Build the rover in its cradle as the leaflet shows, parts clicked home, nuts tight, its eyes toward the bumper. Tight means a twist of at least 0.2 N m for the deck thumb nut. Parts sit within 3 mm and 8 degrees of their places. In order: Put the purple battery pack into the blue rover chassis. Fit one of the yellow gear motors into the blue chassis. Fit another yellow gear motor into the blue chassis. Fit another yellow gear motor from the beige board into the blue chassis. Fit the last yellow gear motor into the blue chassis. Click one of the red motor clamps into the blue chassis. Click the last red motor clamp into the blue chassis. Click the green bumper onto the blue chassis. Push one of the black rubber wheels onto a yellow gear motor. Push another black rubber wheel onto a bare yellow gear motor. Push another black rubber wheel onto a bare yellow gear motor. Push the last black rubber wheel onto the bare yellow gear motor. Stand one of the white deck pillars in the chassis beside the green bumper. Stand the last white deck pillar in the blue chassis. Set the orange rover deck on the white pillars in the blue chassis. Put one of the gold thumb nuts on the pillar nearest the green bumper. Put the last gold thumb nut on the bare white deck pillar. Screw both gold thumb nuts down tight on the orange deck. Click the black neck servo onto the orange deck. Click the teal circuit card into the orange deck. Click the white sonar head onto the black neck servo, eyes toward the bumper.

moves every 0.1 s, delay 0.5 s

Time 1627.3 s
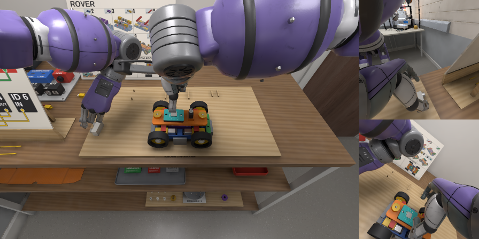C550 R499577329500600500501500600033t516514610i515581612m506544574r490540566e573518298 L437594330450587504509500600037t515489624i515418625m506457575r490460566e431526297 E500550

hold
Rt499507501i499498501
R500501500t500513501i500493501
R500502500t500515501i500488501
R500503500t500512500i500487501
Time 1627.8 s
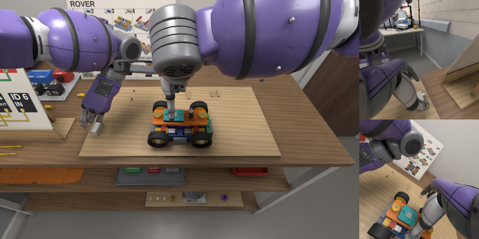C551 R499577329500600500501500600071t516489623i516605624m506544574r490540566e573518298 L437594330450587504509500600037t515489624i515418625m506457575r490460566e431526297 E500550

R500503500t500512500i500487500
R500503500t500514500i500488500
R500503500t500514500i500489500
R500503500t500512500i500488500
R500503500t500509500i500488500
R500504500t500508500i500488500
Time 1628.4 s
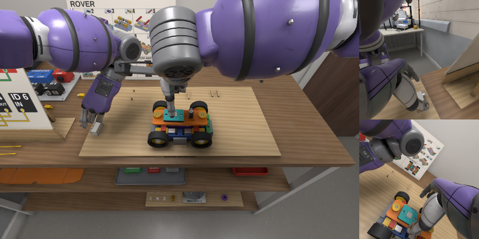C551 R499578329500600500501500600048t515505624i515591625m506544574r490540566e573519298 L437594330450587504509500600037t515489624i515418625m506457575r490460566e431526297 E500550

R500505500t500509500i500488500
R500504500t500502499i500496499
R500504500t501513496i502486496m500500498r500500498
R500505500t500502500i500498500m500500501r501500500
R500505500t500507498i501492498m500500499r500500499
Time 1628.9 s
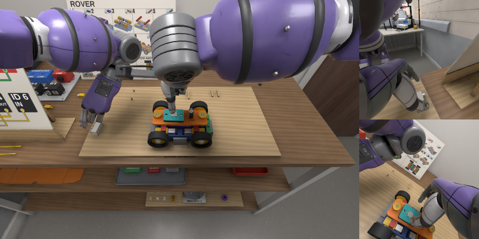C551 R499579329500600500501500600022t515522624i515574626m506544574r490540566e573519298 L437594330450587504509500600037t515489624i515418625m506457575r490460566e431526297 E500550

R500505500t501514496i502486495m500500498r500500498
R500505500t499498501i499502501m500500501r500500501
R500505500t500505499i500496499m500500499r500500499
R500504500t499491503i498510503m500500502r500500502
R500503500
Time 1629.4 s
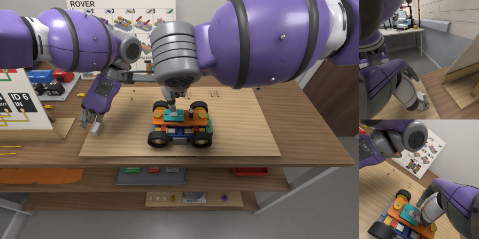C550 R499581329500600500501500600002t516534622i516559623m506544573r490540565e573521298 L437594330450587504509500600037t515489624i515418625m506457575r490460566e431526297 E500550

R500503500
R500503500
R500503500
R500503500
R500503500
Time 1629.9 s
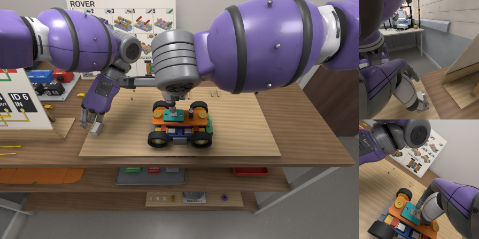C551 R499584329500600500501500600000t515536623i516557624m506544573r490540565e573523298 L437594330450587504509500600037t515489624i515418625m506457575r490460566e431526297 E500550

R500502500
R500502500
R500502500
R500502500
R500502500
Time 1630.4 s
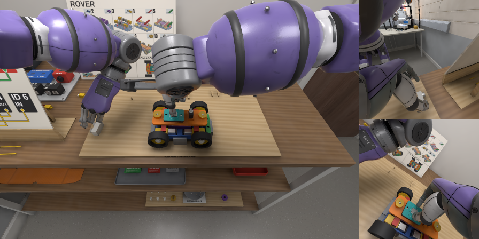C551 R499585329500600500501500600007t515531624i515562625m506544574r490540566e573523298 L437594330450587504509500600037t515489624i515418625m506457575r490460566e431526297 E500550

R500502500
hold
hold
hold
R500502500
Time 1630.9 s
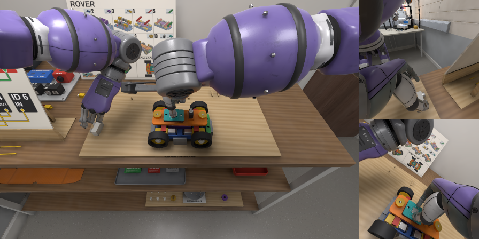C551 R499587329500600500501500600007t515531624i515562625m506544574r490540566e573524298 L437594330450587504509500600037t515489624i515418625m506457575r490460566e431526297 E500550

R500505500
R500506500
R500505500
R500505500
R500507500
R500509500i500501501
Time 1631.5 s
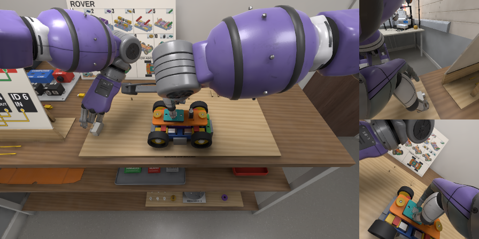C550 R499588329500600500501500600007t515531624i515562625m506544574r490540566e573525299 L437594330450587504509500600037t515489624i515418625m506457575r490460566e431526297 E500550

R500510500
R501511500e500502500
R501513499t501501500
Ri500503500
hold
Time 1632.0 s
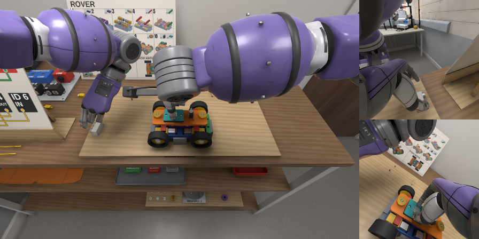C550 R499589329500600500501500600007t515530624i515562625m506544574r490540566e573526299 L437594330450587504509500600037t515489624i515418625m506457575r490460566e431526297 E500550

R501510500
R501507500t501501500i500501500
R501504500t501508498i501493498m500500499r500500498
R501501500t502517495i502484495m500500497r500500497
R500497500t503524491i504478491
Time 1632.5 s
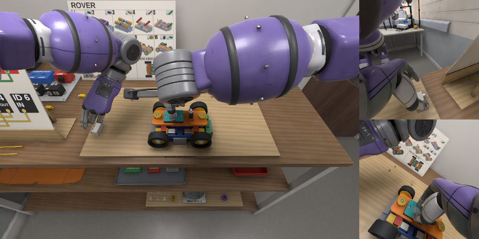C550 R498590330499600501501499600007t514530624i515562625m506544574r490540566e573526299 L437595330450587504509500600037t515489624i515418625m506457575r490460566e431527298 E500550

R500495500t502517493i503484493m500500497r500500497
R500496499t501507498i502492497m500500497r500500497
Rt499488504i498510504m500500502r500500503
Rm500500502
hold
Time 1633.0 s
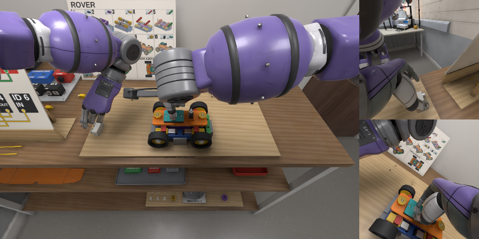C550 R499590329500600500501500600000t515536623i516557623m506544573r490540564e573526299 L437595330450587504509500600037t515489624i515418625m506457575r490460566e431526297 E500550

Rm500500502 L500501500
L500507500
L500513500
L500516500
L500513500
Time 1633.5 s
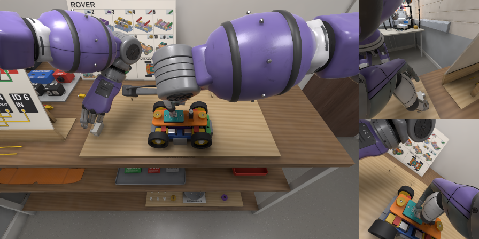C551 R499589329500600500501500600001t515536623i516559625m506544572r490540565e573526299 L437595330450587504509500600037t515489624i515418625m506457575r490460566e431526297 E500550

L500508500
R500499500
R500498500
R501495499500499500500
R507488498500496500500
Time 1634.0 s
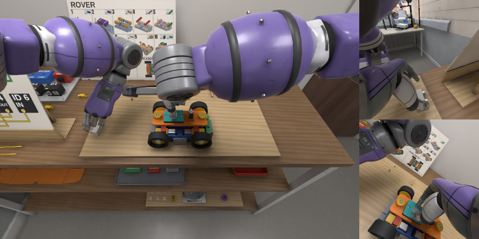C551 R499589329500600500501500600007t515531624i516562626m506544574r490540566e573525299 L437600330450587504509500600037t515489624i515418625m506457575r490460566e432530298 E500550

R515480497500492500500
R525477495500487500500e536485485
R532480493500483500500e545486478
R535479492500482500500
R536477493500481500500
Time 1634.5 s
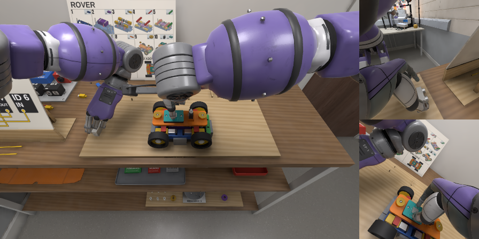C551 R499587329500600500500500600007t515531625i516562626m506544574r490540566e575524298 L437601330450587504509500600037t515489624i515418625m506457575r490460566e432530298 E500550

R535479492499481500500
R534478493499481500500
R534477493500481500500
R533478493500481500500
R534481493499481500500
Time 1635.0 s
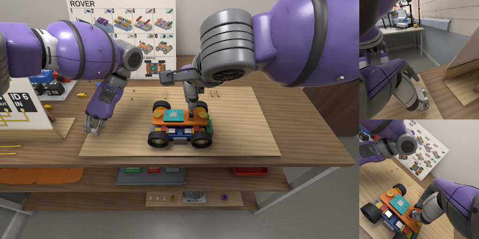C550 R514575326500600501474499597007t515531625i516562626m506544574r490540566e597518286 L437601330450587504509500600037t515489624i515418625m506457575r490460566e432530298 E500550

R535486493499481500500
R535494492500481500500e521508468
R534502493500481500500e517507471
R530509494500483499500e512508478
R524511495500487499500
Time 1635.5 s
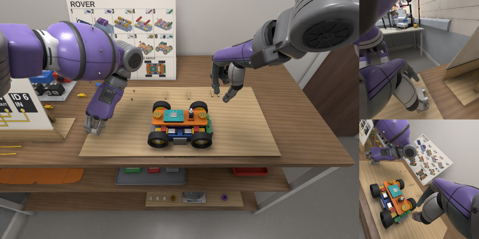C550 R530565322500600501446499584007t515531625i516562626m506544574r490540566e612518271 L437601330450587504509500600037t515489624i515418625m506457575r490460566e432530298 E500550

R514508497
R505503499500498500500
hold
hold
L500508500
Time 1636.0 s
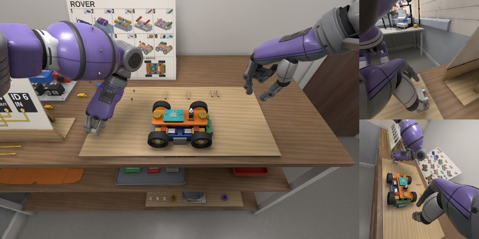C550 R548563318500600501420499560007t515531625i516562626m506544574r490540566e623522254 L437601330450587504509500600037t515489624i515418625m506457575r490460566e432530298 E500550

L500515500t500496500i500503500
L500518500t500494500i500505500
L500514501i500505500
L500509500t500496500i500505500
Lt500497500i500505500
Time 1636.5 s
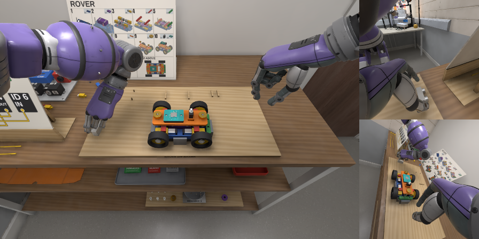C551 R551565318500600501418499557007t515531625i516562626m506544574r490540566e624523253 L437601330450587504509500600037t515489624i515418625m506457575r490460566e432531298 E500550

Lt500497500i500505500
Lt501500500i500501500
Lt501489498i501512498m500500498r500500499
Lt502477495i503523494m500500497r500500497
L500499500t502469491i504530490m500500497
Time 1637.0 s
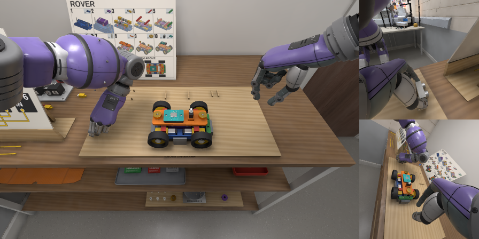C551 R551565318500600501418500557007t515531625i516562626m506544574r490540566e624523253 L437608330450587504509500600028t515483624i515423625m506457575r490460566e434535298 E500550

L503491500500497500500i504529491m500500497r500500497
L506484501501493500500t502468491i504530491m500500497r500500497e502491501
L511485501501487499500m500500497e506493502
L514490501501483499500t503469491m500500497r500500497
L516494501501481499500m500500497r500499497
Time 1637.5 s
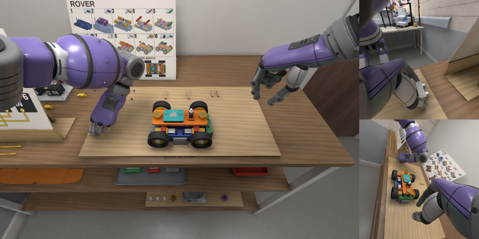C551 R551565318500600501418500557007t515531625i516562626m506544574r490540566e624523253 L437608330450587504509500600025t515481624i515426625m506457572r490460564e434535298 E500550

L516494501501481499500
L516494501501480499500m500500497r500499497
L517493501502480499500
L516494501501481499500
L515493501501481499500t504469491m500499498r500499499
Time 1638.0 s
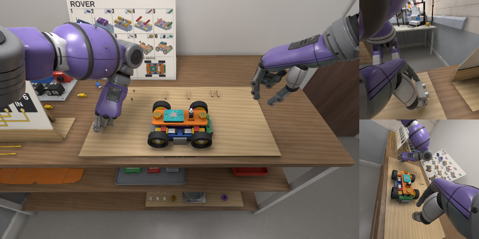C551 R551565318500600501418500557007t515531625i516562626m506544574r490540566e624523253 L443601330451587494485498599024t514481624i516426625m506457567r490459559e436533299 E500550

L515493500501481499500
L514492500501481499500
L514492501500480499500e497496499
L514491501500480499500
L514490501500481499500
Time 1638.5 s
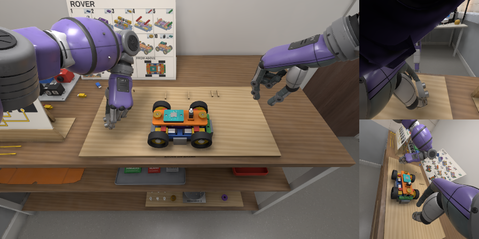C550 R551565318500600501418500557007t515531625i516562626m506544574r490540566e624523253 L451598330457588481455497589024t514481624i516426625m506457564r490458556e439535299 E500550

L513491501500481498500
L513491501500481498500
L513490500499480499500
L513490500499480499500
L513491500500481498500e482492494
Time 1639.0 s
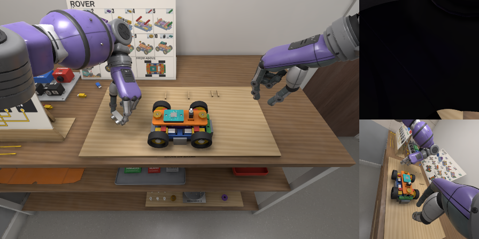C551 R551565318500600501418500557007t515531625i516562626m506544574r490540566e624523253 L460593330468589467424497565025t515481624i516426625m506456563r490457556e436533299 E500550

L513491500500481498500
L513490500500480499500
L514490500500480499500e478500491
L513490500500480499500
L513491500500481498500
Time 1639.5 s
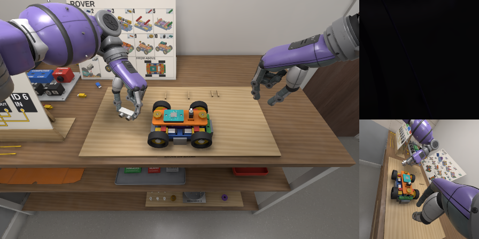C551 R551565318500600501418499557007t515531625i516562626m506544574r490540566e624523253 L467589330483589458407499536025t515481624i516426625m506456563r490457556e428531296 E500550

L513490500500481498500
L513490500500480498500
L513491500500480499500
L513491499500480499500e482490487
L513491499500481499500t504469491m500499500r500499500e485490489
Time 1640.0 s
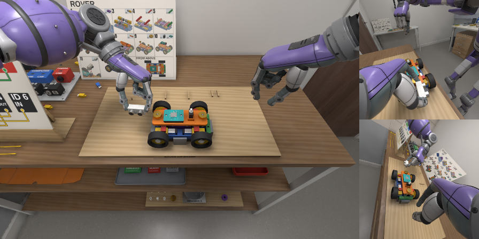C551 R551565318500600501418499557007t515531625i516562626m506544574r490540566e624523253 L475583330500589454400501501025t515481624i516426625m506456563r490457556e417529291 E500550

L513490499500481498500e486490489
L514491499500481498500e487490489
L513490499500480499500e489486489
L514491499500480499500e490486490
L514490499500481498500e494483491
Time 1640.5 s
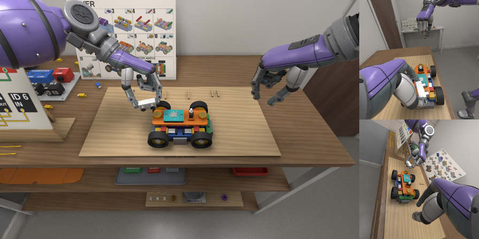C550 R551564318500600501418500557007t515531625i516562626m506544574r490540566e624523253 L482578329518589457406502466025t515481624i516426625m506455563r490457556e408525285 E500550

L514493498500481499500
L513493499500480499500
R500498500500500500500 L515495499500480499500
R500500500 L515501499499481500500e515465500
L515503499499482500500e525457502
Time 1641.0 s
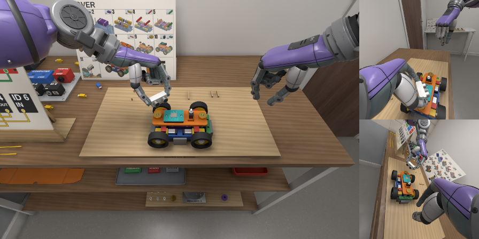C550 R551565318500600501418500557007t515531625i516562626m506544574r490540566e624523254 L490574329533588466423504436025t516481624i516426625m506455563r490456556e404519280 E500550

L512503499499485500500e531456502
L507502498499490500500e528466501
L505503498498493500500e512487501
L505502499499493500500e499506503
L505502501500492500500e491518504
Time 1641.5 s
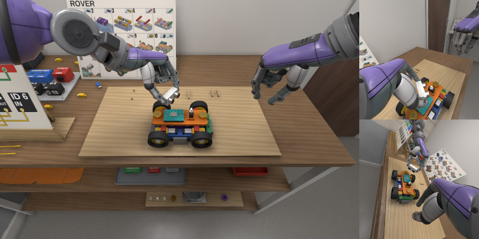C551 R551564318500600500418500557007t515531625i516562626m506544574r490540566e624523254 L498572329543588479450504414025t516481624i516426625m506455563r490456556e409502279 E500550

L507502501500491500500e486527505
L512504500499486499500e487538509
L514505500499482499500e496535512
L515506500499481500500
L515507499499483500500
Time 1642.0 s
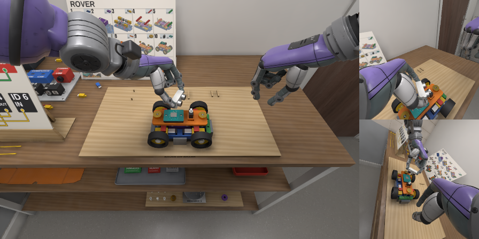C551 R551565318500600500418500557007t515531625i516562626m506544574r490540566e624523254 L502574329546587484463503407025t516481624i516426625m506455563r490456556e414497280 E500550

L512511498499487499500
L507512499500491499500
L503508500
L501503500
hold
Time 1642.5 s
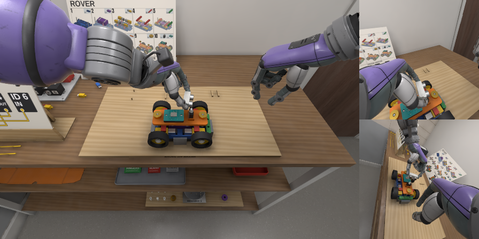C550 R551564318500600500418500557007t515531625i516562626m506544574r490540566e624523254 L509576329549587496491501400025t516481624i516426625m506455563r490456556e414511286 E500550

hold
hold
L500501500499500500500
L500503499499500499500
L500504499
L500504500
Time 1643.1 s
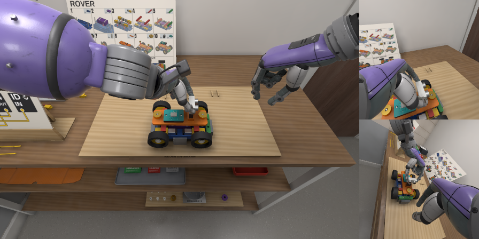C551 R551564318500600500418500557007t515531625i516562626m506544574r490540566e624523254 L511580329550587500499501400025t516481624i516426625m506455563r490456556e416514289 E500550

L500503500
L500504500
L500506500
L500507500
L500508500
L500510500
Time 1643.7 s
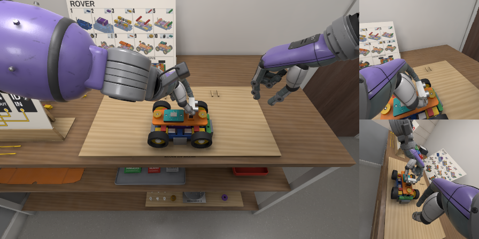C551 R551564318500600500418500557007t515531625i516562626m506544574r490540566e624523254 L511581329551586499499500400025t516481624i516426625m506455563r490456556e416516289 E500550

L500510499
L500510499
hold
hold
L500506500
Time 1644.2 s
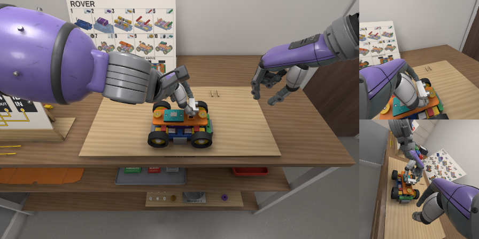C550 R551564318500600500418500557007t515531625i516562626m506544574r490540566e624523254 L511582329551586500498500400025t518481624i516426625m506455563r490456556e416517289 E500550

L500504500
L500502500t499469491
L501501499
hold
hold
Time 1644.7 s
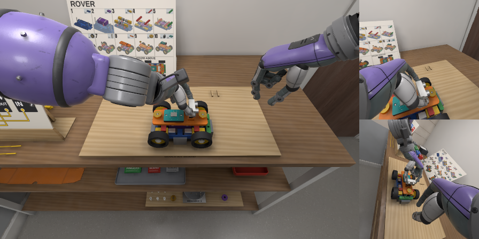C550 R551564318500600500418500557007t515531625i516562626m506544574r490540566e624523254 L511583329551586500499501400025t518481624i516426625m506455563r490456556e416518289 E500550

L500502500
hold
Lt500476494i502524494
L500501500t500492499i501508499
L500500499t500501500i500499500e501497500
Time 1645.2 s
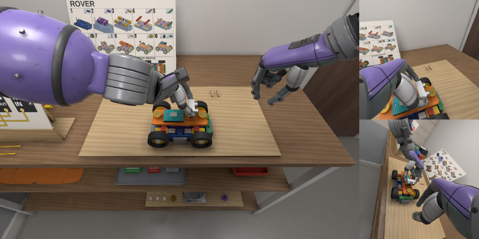C550 R551564318500600500418500557007t515531625i516562626m506544574r490540566e624523254 L511583329551586499499500400025t516480624i516426625m506455563r490456556e416518289 E500550

Lt500501500e501497500
L500500500t500502500i500499500
Lt500502500i500499500
L500499500t500507500i500495500m500501502r500501501
L500498500t499505500i500494500m500501505r500502505
L500495500t499503500i500496500m500500506r500501505
L500487500i499500500m500500506r500501505
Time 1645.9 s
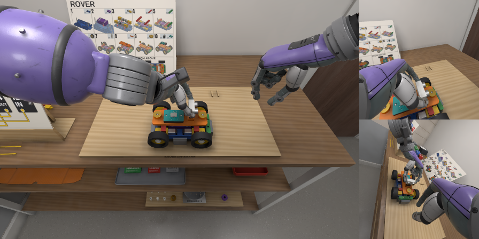C551 R551565318500600500418500557007t515531625i516562626m506544574r490540566e624523254 L511583329551586499499500400028t516482624i515424625m506455563r490456556e416517289 E500550

L498479499501501500500m500500505r500501505
L489474497502506503500i500501500m500501505r500501504e490476487
L480475495503511506500r500501504e484471480
L473477494504514508500e477475475
L471481492504515508500e474490475
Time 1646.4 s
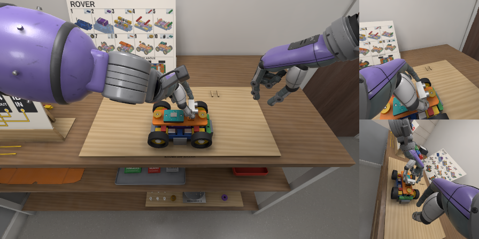C551 R551565318500600500418500557007t515531625i516562626m506544574r490540566e624523254 L511581329551586499499500400036t515488624i515418625m506455569r490458561e416516289 E500550

L470482492504516509500e471500475
L470485492504516509500e472507476
L468485492504517509500e473508475
L468487491504517509500e476506475
L468488491504516509500e479509477
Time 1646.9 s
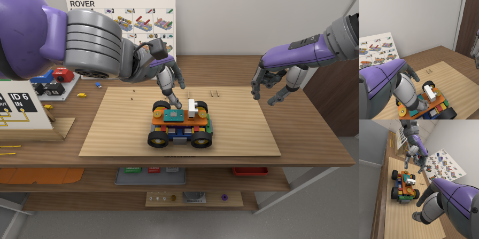C550 R551564318500600500418500557007t515531625i516562626m506544574r490540566e624523254 L500568326542591496480505402035t515488624i515419625m506456574r490460566e406505279 E500550

L470493491504516509500e482512480
L470500492504516509500
L472506493504516508500
L475510493504514507500
L481511495503510506500
